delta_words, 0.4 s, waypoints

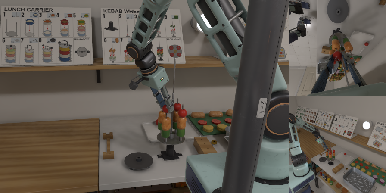R 91 342 889, 38 87 32, -64 0 77, 33. Base. Camera 603, 0 32 95, 100 -1 0

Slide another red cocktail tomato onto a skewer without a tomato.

R left 1 down 25 tipaway 0 close 3 B500500500
